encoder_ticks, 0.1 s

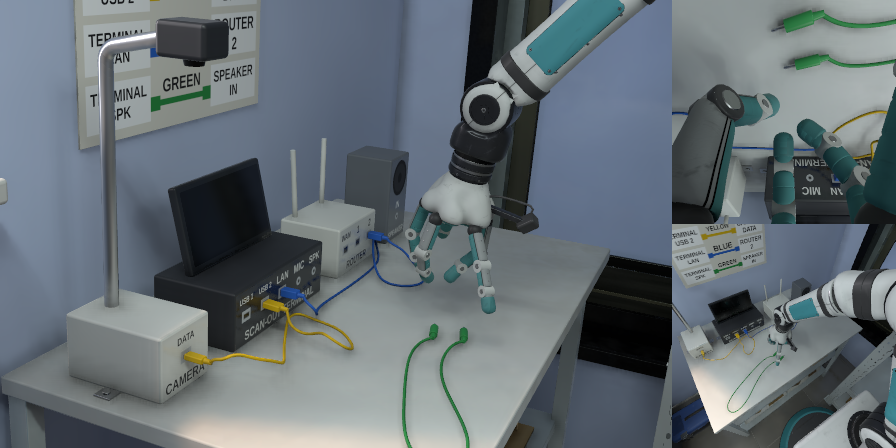R joints -4 18 120 -2 30 -34, 559 35 938, 21 0 -98, 75 64 17, 23, tips 0 -20 147, 113 -37 129, 11 16 146, -12 15 146, -111 -36 131. Torso joints 669. Camera 128 1145 1376, 45 -84 -30, -87 -49 5
1999,2253,3414,2030,2384,1662,23,0,-20,147,113,-37,129,11,16,146,-12,15,146,-111,-36,131,669

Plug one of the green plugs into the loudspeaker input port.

1973,2280,3357,2041,2500,1822,23,0,-20,146,113,-37,129,12,16,146,-12,16,146,-114,-37,128,669
